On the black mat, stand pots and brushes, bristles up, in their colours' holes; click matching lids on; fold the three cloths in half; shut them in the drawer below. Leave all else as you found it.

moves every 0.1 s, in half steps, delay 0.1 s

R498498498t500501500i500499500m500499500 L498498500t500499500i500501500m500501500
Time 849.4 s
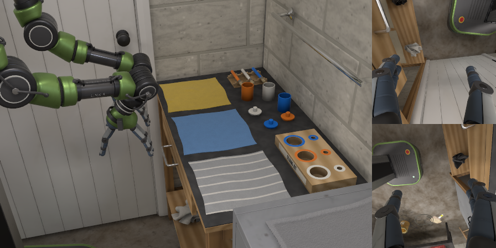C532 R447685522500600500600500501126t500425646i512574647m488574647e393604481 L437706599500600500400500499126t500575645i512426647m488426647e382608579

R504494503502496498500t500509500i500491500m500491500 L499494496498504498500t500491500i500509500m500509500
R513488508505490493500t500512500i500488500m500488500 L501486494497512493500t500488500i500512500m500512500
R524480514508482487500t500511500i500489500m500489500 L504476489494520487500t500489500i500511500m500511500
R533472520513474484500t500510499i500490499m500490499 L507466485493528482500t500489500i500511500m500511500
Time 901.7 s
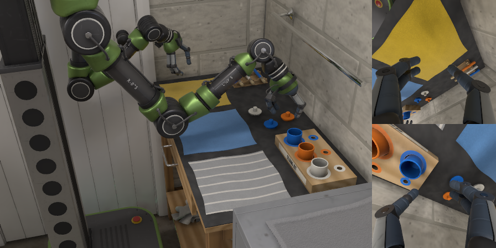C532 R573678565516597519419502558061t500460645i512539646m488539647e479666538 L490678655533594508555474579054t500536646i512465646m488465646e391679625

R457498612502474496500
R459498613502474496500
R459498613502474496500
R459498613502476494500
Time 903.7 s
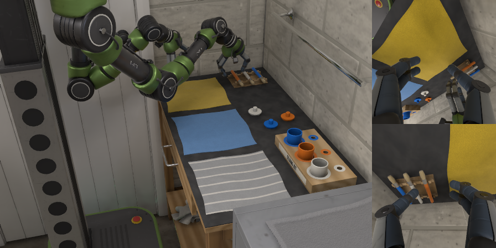C532 R539685661503595530402508485061t500460645i512539646m488539647e470654574 L490678655533594508555474579054t500536646i512465646m488465646e391679625

R477510553502486501500
R485506531
R493502512501496498500
hold
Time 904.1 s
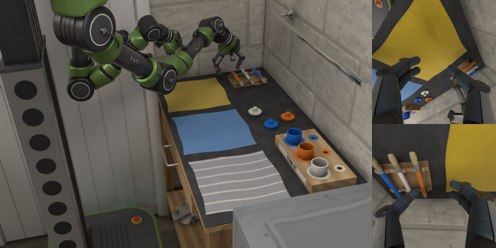C532 R536687668501595530403508479061t500460645i512539646m488539647e470651577 L490678655533594508555474579054t500536646i512465646m488465646e391679625

hold
hold
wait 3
R500496496
hold
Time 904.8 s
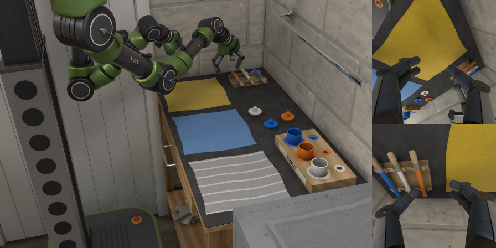C532 R536687668502595530403509478061t500460645i512539646m488539647e470651577 L490678655533594508555474579054t500536646i512465646m488465646e391679625

hold
R499498497
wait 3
B502501500
B505502500
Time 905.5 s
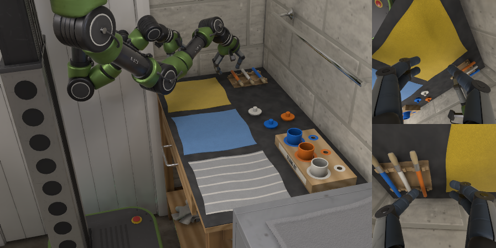C532 R536687668502595530403509478061t500460645i512539646m488539647e470651577 L490678655533594508555474579054t500536646i512465646m488465646e391679625

B507503500
B508503500
B509503500
B508503500
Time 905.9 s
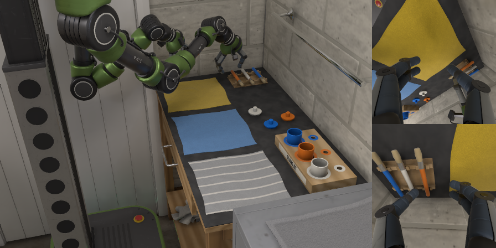C532 R539687670502595530403509478061t500460645i512539646m488539647e473651579 L493678657533594508555474579054t500536646i512465646m488465646e394679627

B506502500
B504501500
hold
hold
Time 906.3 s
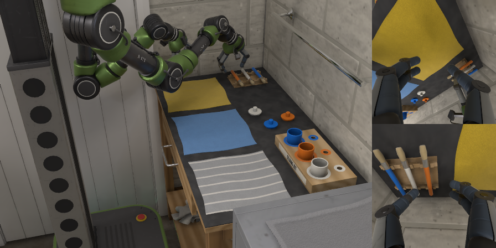C532 R541687671502595530403509478061t500460645i512539646m488539647e475651580 L495678659533594508555474579054t500536646i512465646m488465646e396679628

hold
hold
hold
hold
hold
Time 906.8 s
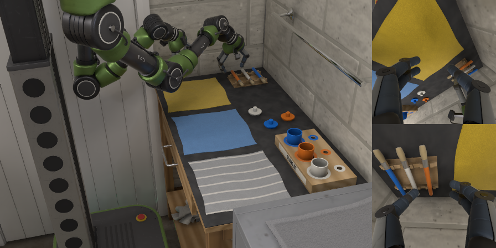C532 R541687671502595530403509478061t500460645i512539646m488539647e475651580 L495678659533594508555474579054t500536646i512465646m488465646e396679628

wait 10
R503502499t500502500i500498500m500498500
R506506502t500510500i500490500m500490500
R511512505t500512500i500488500m500488500
R513516505t500512500i500488500m500488500
R515520506t500504500i500497500m500496500
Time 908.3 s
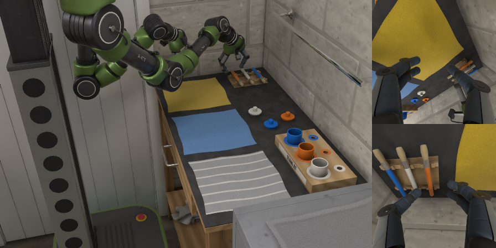C532 R542688672502595530403509478047t500468645i512532647m488532647e476650581 L495678658533594508555474579054t500536646i512465646m488465646e396679628

R515520506t500504499i500497499m500497499
R511522505t500502500i500497500m500497500
R509524504t500504500i500495500m500495500
R504528502t500503501
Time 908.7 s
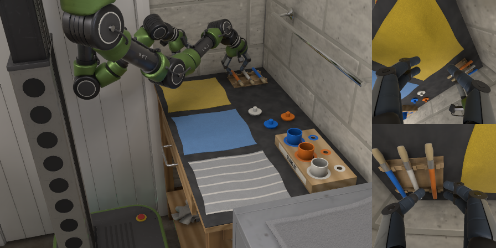C532 R545692674502595530403509478034t500474645i512525646m488525646e478648582 L495678659533594508555474579054t500536646i512465646m488465646e396679628

R501526503t500502500i500499500m500498500
R500524500t500507498i500495499m500495499
R499522502t500502500i500499500m500499500
R500518500t500505499i500495499m500496499
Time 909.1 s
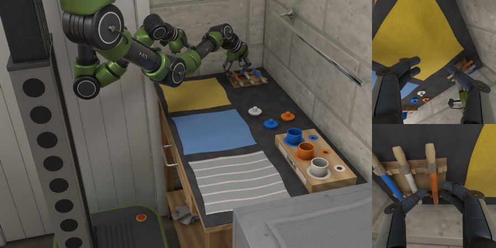C532 R545697674502595530403509478027t500478645i512522646m488522646e478647582 L495678659533594508555474579054t500536646i512465646m488465646e396679628

R498514499t500497502i500501501m500501501
Rt500497501
Rt500497501
Ri500501500m500501500
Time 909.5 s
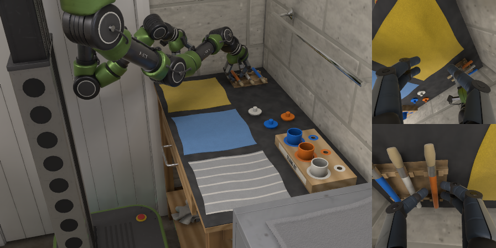C532 R546700675502595530403509478026t500478645i512521647m488521647e478647583 L495678659533594508555474579054t500536646i512465646m488465646e396679628

R499498497
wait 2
Rt500505500i500495500m500495500
hold
Rt500505500i500495500m500495500
Rt500505500i500495500m500495500
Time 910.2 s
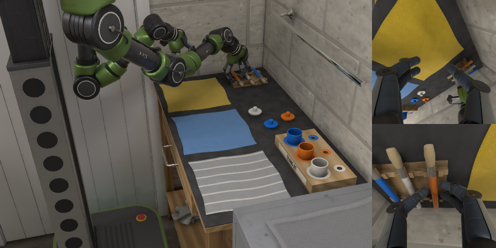C532 R546700674502595530403509478020t500481646i512519647m488519647e478647583 L495678659533594508555474579054t500536646i512465646m488465646e396679628

Rt500505500i500495500m500495500
Rt500505500i500495500m500495500
Rt500505500i500495500m500495500
Rt500501500i500499500m500499500
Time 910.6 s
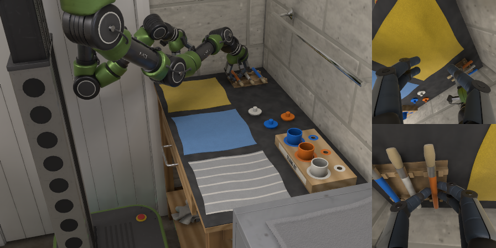C532 R546700674502595530403509478010t500486646i512514647m488513647e478647583 L495678659533594508555474579054t500536646i512465646m488465646e396679628

Rt500505498i500496498m500497498
Rt500509496i500493497m500494497
Rt500511494i500491496m500491496
Rt500510495m500492497
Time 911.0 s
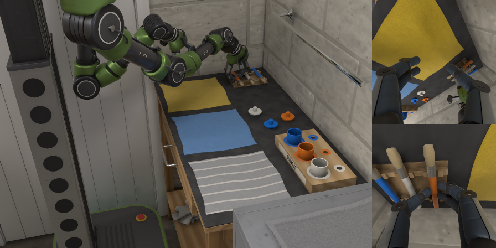C532 R546700674502595530403509478008t500487645i512513647m488512646e478647583 L495678659533594508555474579054t500536646i512465646m488465646e396679628

Rt500510496m500491497
Ri500491497
hold
hold
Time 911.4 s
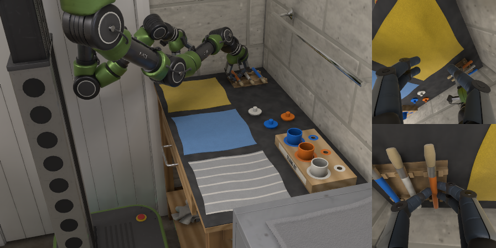C532 R546700674502595530403509478007t500488645i512512647m488512646e478647583 L495678659533594508555474579054t500536646i512465646m488465646e396679628

R499476497
R500454494501500498500
R503436484506500492500
R505434472509498484500
R509446463515498476500
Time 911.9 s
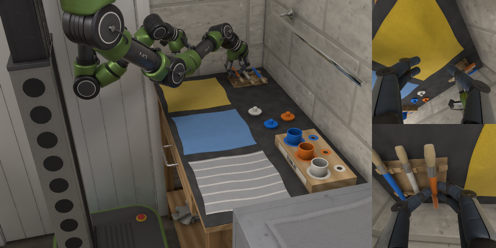C532 R546694674503595531403510478007t500488645i512512647m488512646e477648582 L495678659533594508555474579054t500536646i512465646m488465646e396679628

R513458460515498469500
R515468454517498466500
R516470452516496463500
R515470448513496460500
